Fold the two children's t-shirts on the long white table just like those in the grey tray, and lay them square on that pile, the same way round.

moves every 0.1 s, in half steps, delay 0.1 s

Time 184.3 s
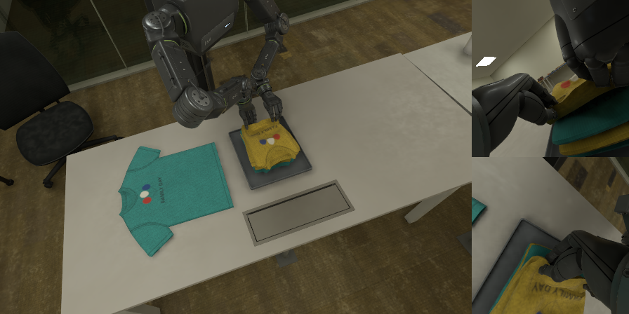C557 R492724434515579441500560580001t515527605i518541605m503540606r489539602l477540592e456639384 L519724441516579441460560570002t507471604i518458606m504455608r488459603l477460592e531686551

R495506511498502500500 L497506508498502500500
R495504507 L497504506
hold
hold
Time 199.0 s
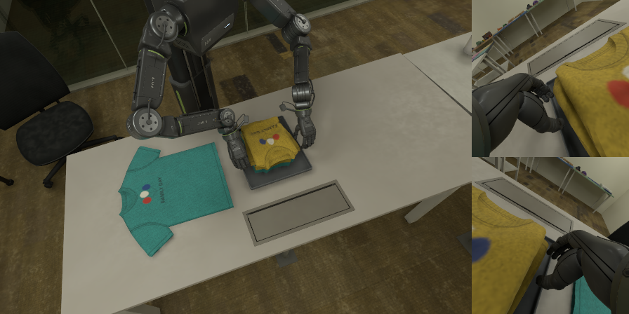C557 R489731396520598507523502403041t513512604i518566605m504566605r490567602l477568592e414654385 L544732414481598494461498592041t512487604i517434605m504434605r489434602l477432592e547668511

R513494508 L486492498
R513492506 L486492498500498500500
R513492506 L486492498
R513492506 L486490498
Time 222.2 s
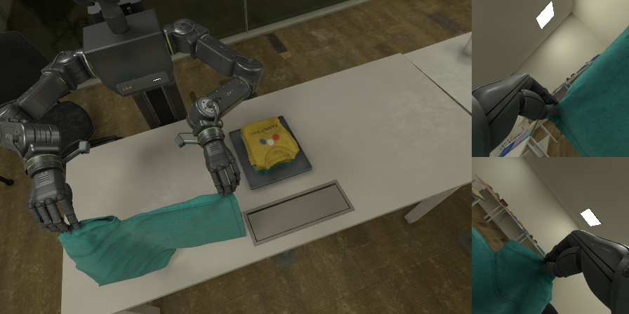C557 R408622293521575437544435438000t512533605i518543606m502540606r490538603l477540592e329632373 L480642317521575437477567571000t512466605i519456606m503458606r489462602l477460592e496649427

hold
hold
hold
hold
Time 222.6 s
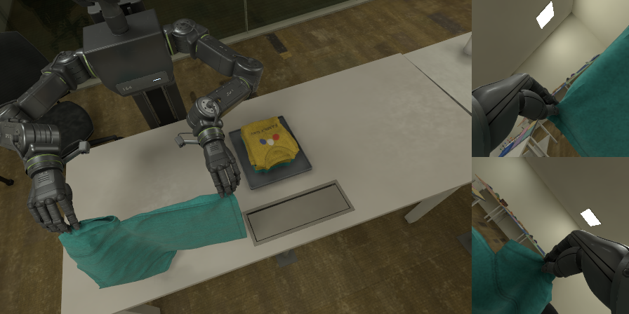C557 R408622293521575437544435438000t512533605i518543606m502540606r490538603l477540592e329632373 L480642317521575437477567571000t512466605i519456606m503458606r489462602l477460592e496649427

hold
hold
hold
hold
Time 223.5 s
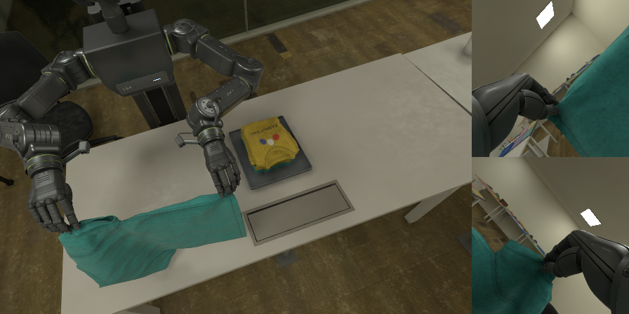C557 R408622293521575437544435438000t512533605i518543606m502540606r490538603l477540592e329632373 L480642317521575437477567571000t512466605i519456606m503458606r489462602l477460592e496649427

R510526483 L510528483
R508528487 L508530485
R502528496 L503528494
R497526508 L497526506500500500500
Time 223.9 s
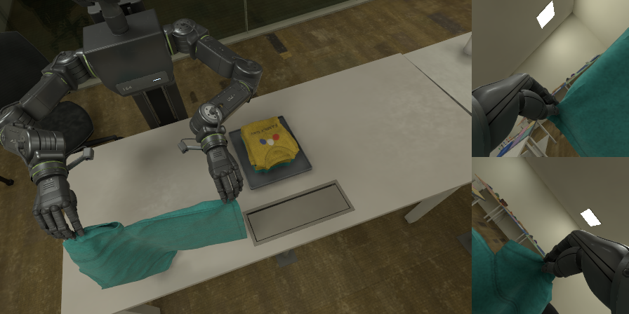C557 R410625290521574437544435438000t512533605i518543606m502540606r490538603l477540592e330634372 L482646314521574436477567571000t512466605i519456606m503458606r489462602l477460592e495651426

R493524519502500500500 L493526519502500502500
R488524531504502501500 L490526531504500502500
R486526545506500501500 L486528545506500503500
R483528554508500503500 L483528554508500503500
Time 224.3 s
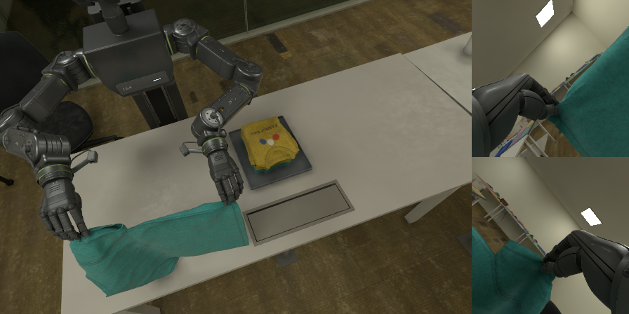C557 R409630292521575437544435438000t512533605i518543606m502540606r490538603l477540592e328636372 L481650316520575437476566571000t512466605i519456606m503458606r489462602l477460592e496654428

R480530560510500503500 L482530562510500503500e524508529
R480534564512500504500 L480532564510500503500
R480538564512500504500 L480536564512500504500
R480542564514500504500 L480542564514500504500
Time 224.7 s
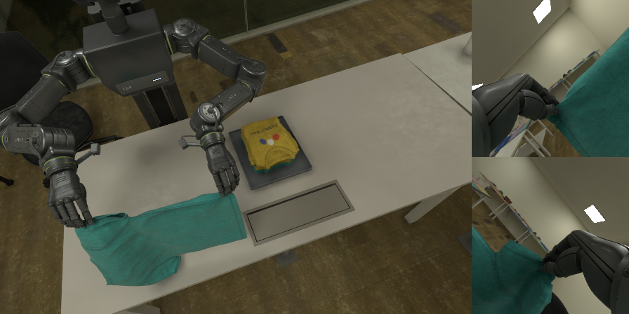C557 R406635301520578440545439435000t512533605i518543606m502540606r490538603l477540592e321639374 L478655325519578440475563574000t512466605i519456606m503458606r489462602l477460592e500656433

R477546566515500506500e460508513 L477546566516500504500
R477548568517500506500 L477548568518500504500
R477550572519500507500 L477552572519500507500
R476554574521500507500 L476554574521500507500e516508530
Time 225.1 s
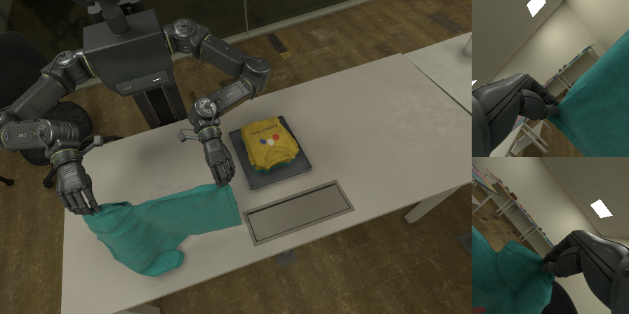C557 R403643312518583446546445430000t512533605i518543606m502540606r490538603l477540592e315640375 L475663335517583446474556578000t512466605i519456606m503458606r489462602l477460592e503659438

R476560576523500507500 L476558576523500507500
R476562578523500507500 L474562575523500507500
R476566580525500509500 L474566577525500507500
R476568580525500509500 L474568577527500508500e517502528
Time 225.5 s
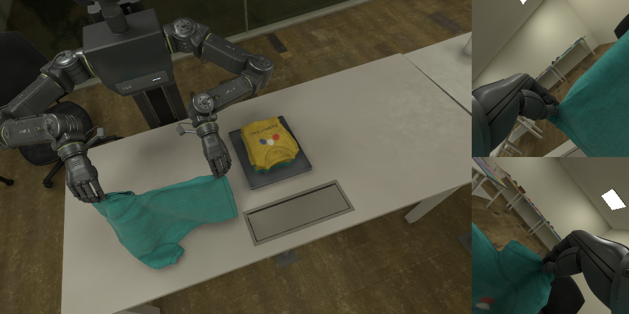C557 R399652324515589456548455425000t512533605i518543606m502540606r490538603l477540592e309642378 L470672348514589456472546584000t512466605i519456606m503458606r489462602l477460592e506661444

R476570580527498510500 L476570580527500510500e519486529
R474572579527500510500e472504515 L476572580527500510500e521474527
R476574580529500510500e474494515 L474574579527500510500e517470522
R476574578529500510500e476486515 L476574580529500510500e514468518
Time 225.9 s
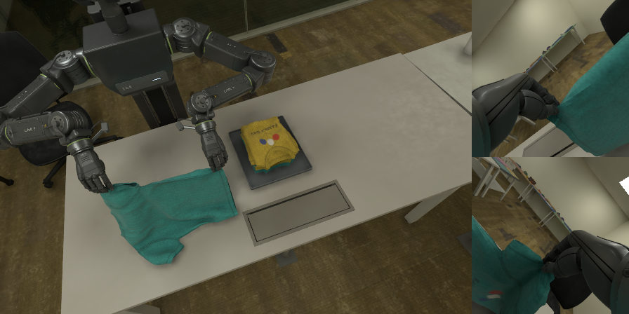C557 R394664337510595469550468419000t512533605i518544606m502540607r490538603l477540592e304644380 L466684360510595469470532590000t512465605i519456606m503458606r489462602l477460592e509660449

R476576576529500508500e478488513 L476574578529500508500e514470516
R474576573527500508500e480496512 L476576576529500510500e511472511
R477576572527500508500e483496510 L476576574527500510500e507474507
R477574570527500510500e487498508 L477574572527500510500e504476502
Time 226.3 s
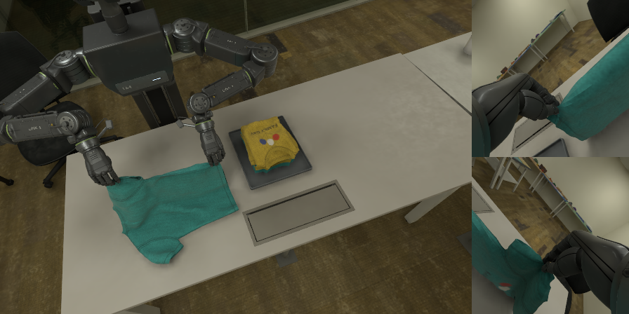C557 R390677349506599484551483416000t512534605i518544606m502540607r490538603l477540592e300643383 L462697373505599484469517594000t512465605i519456606m503458606r489462602l477460592e511655452

R479572568525500509500e489504507 L479572570525500507500e502482500
R479570566525500509500 L479570566525500507500e500498500
R480568564523500507500 L482568562523500507500e500508502
R480564562521500507500 L480564560521500507500
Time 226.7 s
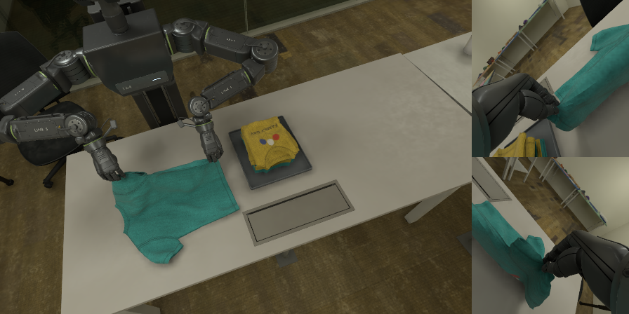C557 R387689361501600498552498414000t512534605i518544606m502540607r490538603l477540592e298643384 L458709385500600498468502595000t512465605i519456606m503458606r489462602l477460592e512653452

R480558558519500507500 L481558556519502507500
R483554556519500507500 L483554552519500507500
R483550554517500506500 L486550549517500506500
R483546550516500504500 L486546545516500504500
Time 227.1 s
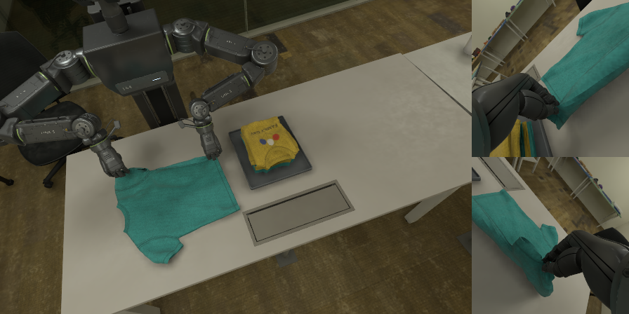C557 R383699370497600509551510415000t512534605i518544606m502540607r490538603l477540592e296647385 L455719394496600509469490594000t512465605i519456606m503458606r489462602l477460592e511656453

R486542547514500504500 L486542543514500504500
R486538545514498504500 L487538539514500504500
R487534541512498504500 L487534535512500504500
R487532537510500503500 L490532531512500504500
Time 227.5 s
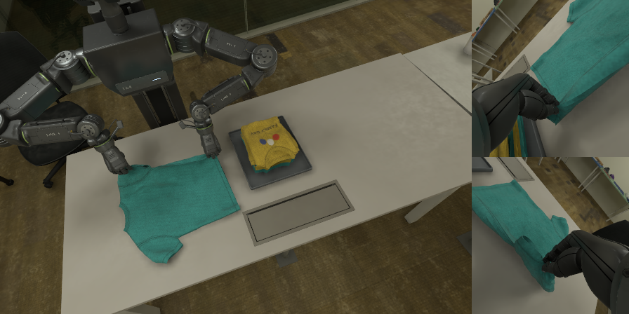C557 R381706378495598518551518416000t512534605i518544606m502540607r490538603l477540592e295650386 L453726401494598517469482593000t512465605i519456606m503458606r489462602l477460592e511659454

R490528533510500503500 L490528529510500503500
R490526531510500503500 L493526525508500503500
R492524529508500503500 L493524523508500503500
R492520527508500503500 L493522521
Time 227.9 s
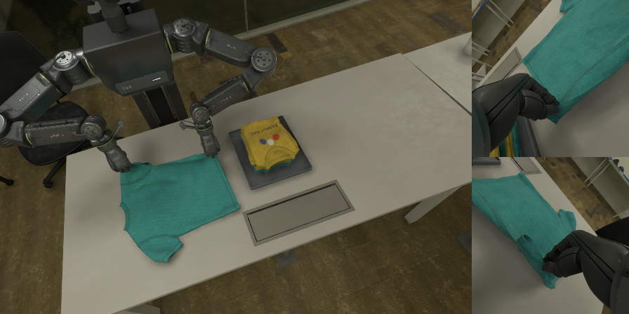C557 R379711384493597523551524417000t512534605i518544606m502540607r490538603l477540592e295653387 L451731406492597523469476592000t512465605i519456606m503458606r489462602l477460592e511662454

R492520527 L493520521506500503500
R493518523506500503500 L493518519506500503500
R494512517
L497506508
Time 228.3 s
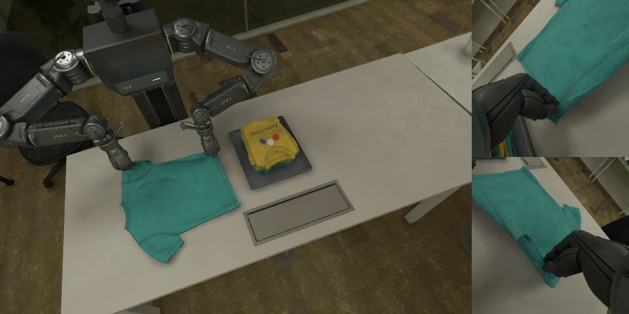C557 R378715388491596527551527418000t512534605i518544606m502540607r490538603l477540592e294654387 L450735409490596526470472591000t512465605i519456606m503458606r489462602l477460592e510663455

hold
hold
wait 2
R500500498 L502498502
R503500494
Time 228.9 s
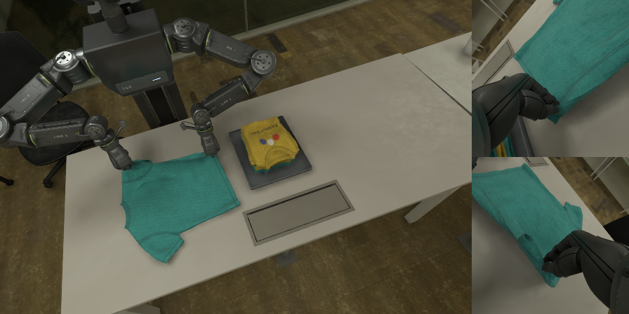C557 R377715389491596528550528418000t512534605i518544606m502540607r490538603l477540592e294655387 L450736410490596527470471591000t512465605i519456606m503458606r489462602l477460592e510664455

R505500489500498500500 L502498500
R508500485e509490491 L504498501502498500500
R511500479502496500500e513490490 L504498499502496500500
R513500474502496500500 L506498499
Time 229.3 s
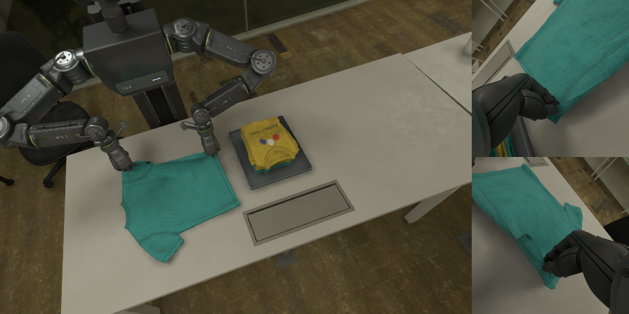C557 R378716387491596528551528419000t512534605i518544606m502540607r490538603l477540592e295655387 L450736410490596528470471591000t512465605i519456606m503458606r489462602l477460592e510664455

R516502466502494500500 L506498497502496500500
R517504460500494502500 L509498493502494500500
R522506452500494502500 L509500489502494500500
R525510443500494500500 L512502485500494500500
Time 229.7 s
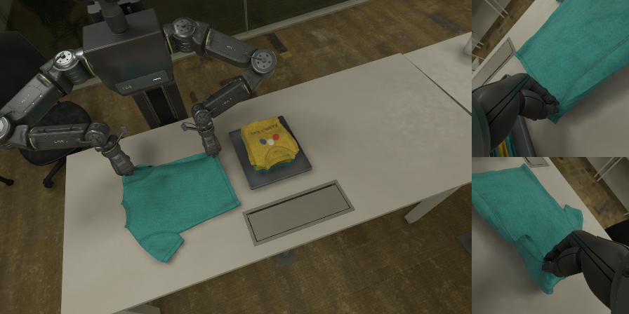C557 R380716382489595529553530421000t512534605i518544606m502540607r490538603l477540592e298654385 L451735409489595528468469590000t512465605i519456606m503458606r489462602l477460592e511663455

R528520435500494498500 L513504479500494498500e498494488
R531528429500494498500 L513508474500494498500
R531538427500494498500 L514510472
R531546427500494498500 L513514474500496500500
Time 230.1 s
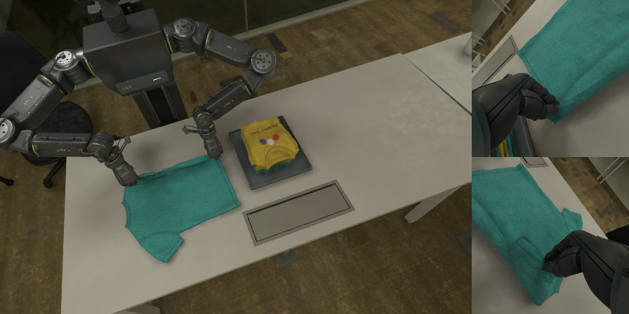C557 R385719372488595529556530423000t512534605i518544606m502540607r490538603l477540592e303655382 L453736406488595529464469588000t512465605i519456606m503458606r489462602l477460592e510663454

R529554431500494498500 L511514477
R526560439498494498500e544522484 L510516481500498500500
R521562450498496498500 L508516485
R517558462498496498500 L505514489
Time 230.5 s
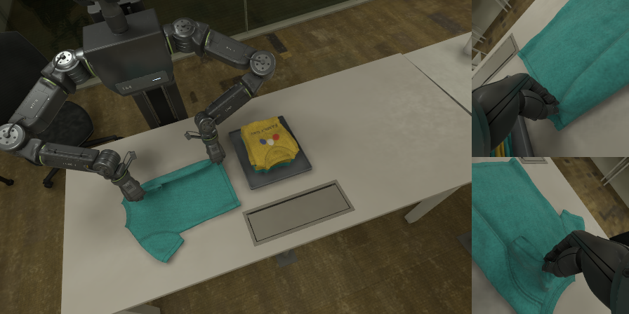C557 R390727360488595529559531425000t512534605i518544606m502540607r490538603l477540592e310658379 L455739402488595529463469587000t512465605i519456606m503458606r489462602l477460592e509663452

R512552471 L503512492
R509544479 L503510494
R506536487
R503530490 L500506498
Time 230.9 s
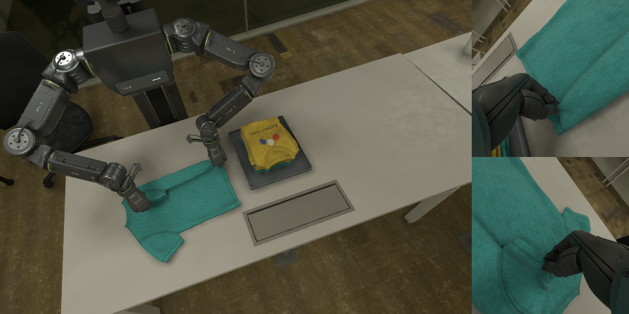C557 R393736355488595529560530426000t512534605i518544606m502540607r490538603l477540592e315662378 L456741400488595529463469587000t512465605i519456606m503458606r489462602l477460592e509664451

R503524494 L500504500
R502518496 L500504500
R500512500500498500500
hold
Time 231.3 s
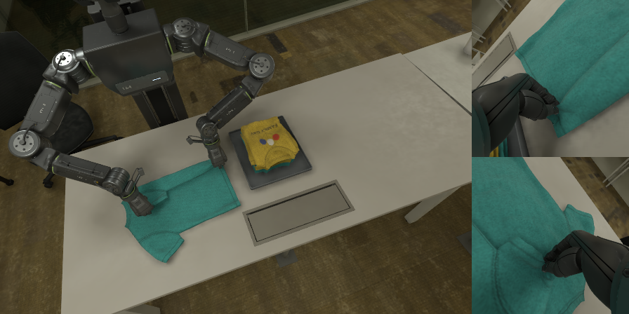C557 R393741353488595529560530426000t512534605i518544606m502540607r490538603l477540592e317664378 L456742399488595529463469587000t512465605i519456606m503458606r489462602l477460592e509665451

R498502502
hold
hold
R502500498 L500500500
R503500494 L501500496
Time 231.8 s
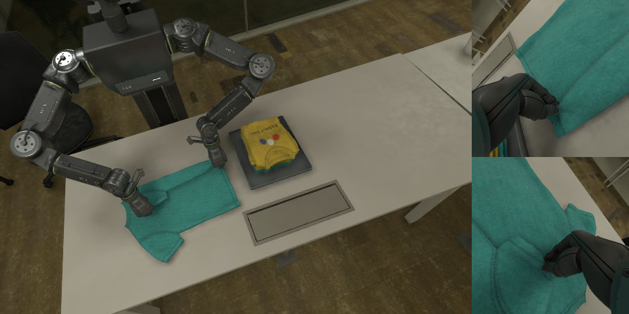C557 R393742353488595529561530427000t512534605i518544606m502540607r490538603l477540592e317665378 L456742399488595529463469587000t512465605i519456606m503458606r489462602l477460592e508665451

R505500489 L503500492
R506500483 L505500489
R506500483 L505500489
R506500487 L503498490
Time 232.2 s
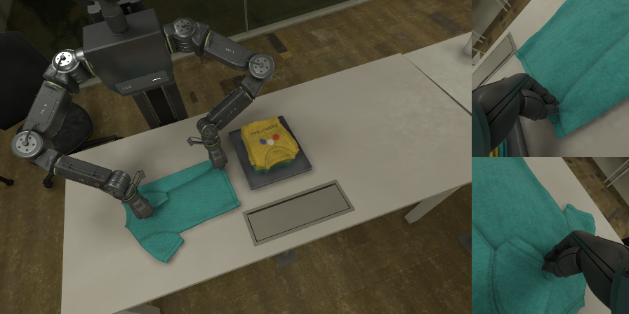C557 R394742351488595529561530427000t512534605i518544606m502540607r490538603l477540592e318665377 L457742398488595529463469587000t512465605i519456606m503458606r489462602l477460592e508665451

L503498494
hold
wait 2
R500498500t506536478i497477488 L500498500i496523488
R500496500t504525487i498487494m502496496r499507501l498505501 L500496500t504476487i497513494m501504496r499493501l498494502
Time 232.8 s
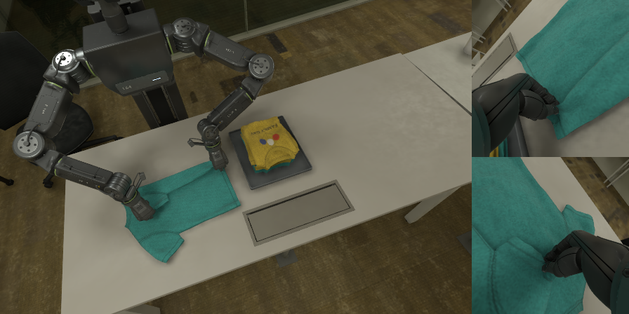C557 R395742349488595529561530427000t512534605i518544606m502540607r490538603l477540592e319665377 L457742397488595529463469587000t512465605i519456606m503458606r489462602l477460592e508665450

R500494498t501500497i500507500m501513499r499515501l497516502 L500494498t501502498i499493500m500490499r499483502l498482502
R500494498t501481500i500518500m501520499r499527501l499526500 L500494498t501522500i500483500m500480500r500476500l500477500
R502492496t500475501i503519499m500521500r500521499l501521499 L501492496t502525500i503480499m500478500r501478500l501482499
R502492496t500477500i502516498m500514499 L501492496i502483499r501488498l502488498
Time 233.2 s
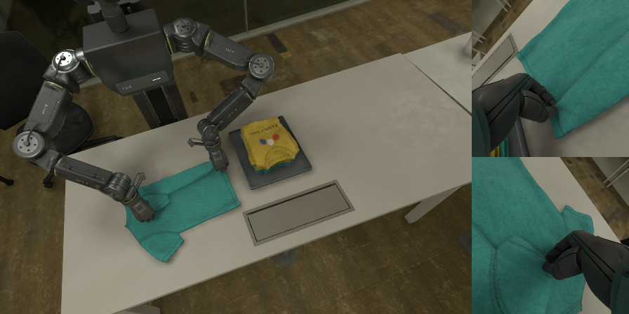C557 R395742349488595529561530427006t513532603i517551606m503551606r489553604l474555594e320665377 L458742396488595529463469587007t512468604i517449606m503449605r488447604l475445594e508664450

R503490494t500490500i501507499m500508499l502505499 L503490494t500508500i500492499m500494500r501494499l501493499
R503490494t500498500i500502500r501502499l501502499 L503490494i500498500m500499500
R503488492m500501500 L503488494r500499500
R503484492498500500500 L503486492
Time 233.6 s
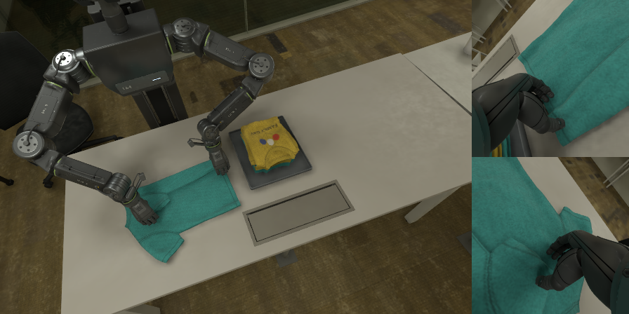C557 R396740348488595529561530427042t513511604i518566605m503566605r489566602l477568592e320664377 L458740395488595529463469587042t513488604i518434605m503434605r490434602l476432592e508664450

R503478490494500497500t500501500 L503480490494500497500
R505472489489500495500 L506472487489500495500
R506464487485500494500e490484499 L506464485483500494500
R506458483483500492500e490480497 L508458483481500493500e504482502
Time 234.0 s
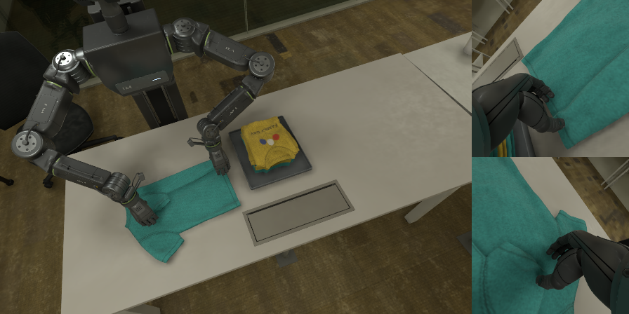C557 R396737346489596526561527426041t513513605i518566605m503566605r490566602l477568592e320663376 L459738393489596527462471588041t513488605i518434606m503434605r490434602l476432592e509663450

R509458479481500492500 L509460479481500493500
R512462473481500492500 L511464475483500492500
R514474468483500494500 L512472467485500492500
R517482460485500494500 L515480460485500494500
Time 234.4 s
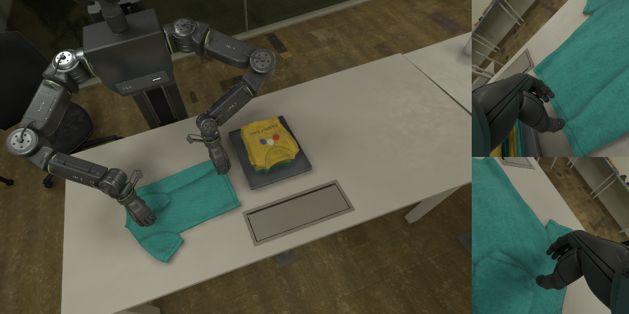C557 R398731342493598516562517424041t513513605i518566605m503566605r490566602l477568592e318660376 L461732389493598516461482591041t513488605i518434606m503434605r490434602l476432592e510660451

R525488449487500494500 L521488448487500494500
R530492439487500494500 L526490439487500494500
R538494426487500494500 L531492427487500494500
R543494417487500494500 L535494416487500494500e484496468
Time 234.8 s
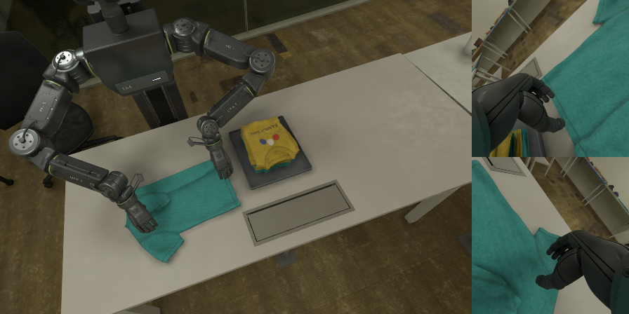C557 R402729334496600509563509423041t513513605i518566605m503566605r490566602l477568592e322661375 L464729381497600509461490592041t513488605i518434606m503434605r490434602l476432592e509659449

R548496405487500494500 L538496406487500494500
R549496403489500495500 L539496404488500496500
R535496430490502497500 L529496429490500497500
R519496462
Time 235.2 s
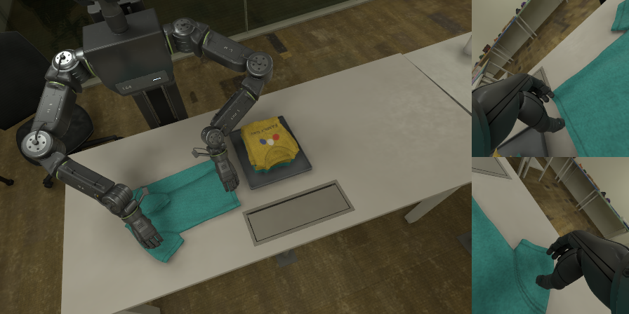C557 R410729319499600503563502422041t513513605i518566605m503566605r490566602l477568592e333662373 L470729366499600503461497592041t513488605i518434606m503434605r490434602l476432592e506659444

hold
R500498498
hold
hold
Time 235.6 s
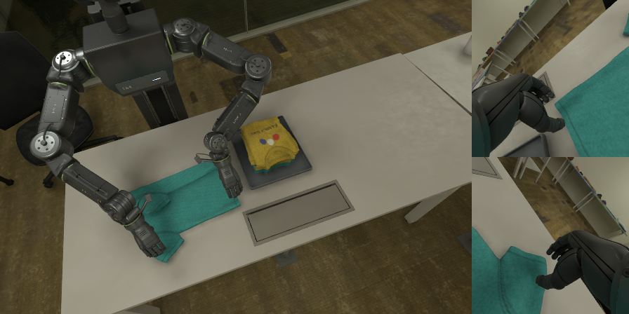C557 R412728314500600500562500422041t513513605i518566605m503566605r490566602l477568592e338663373 L472728361500600500461500592041t513488605i518434606m503434605r490434602l476432592e505659442

hold
hold
R502500500500498500500 L500502498
R505502495 L503506492
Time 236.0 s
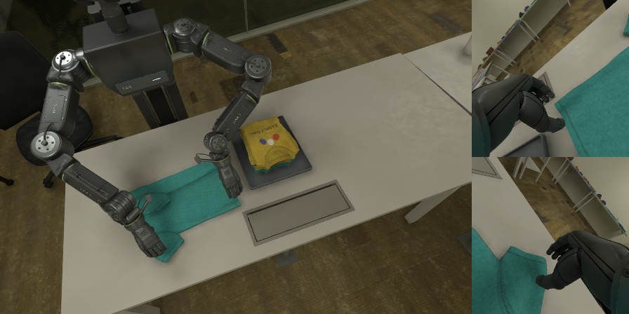C557 R412728314500600500562500422041t513513605i518566605m503566605r490566602l477568592e338663373 L472728361500600500461500592041t513488605i518434606m503434605r490434602l476432592e505659442

R509510489500496500500 L506514485
R514516482500494500500 L509522477
R517528478500490498500 L512530473
R517536476500490500500 L512536471500498500500
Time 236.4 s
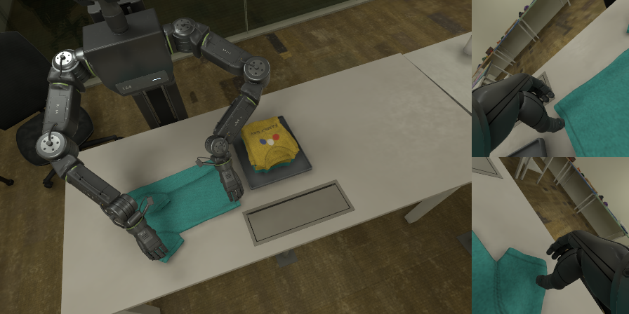C557 R414730311500600500564500423041t513513605i518566605m503566605r490566602l477568592e341664374 L474731359500600500461500592041t513488605i518434606m503434605r490434602l476432592e504661441

R515542480 L509540475
R512540483498496500500 L507540481
R507536491 L504532488500500500500e484512484
R505526495 L501524494
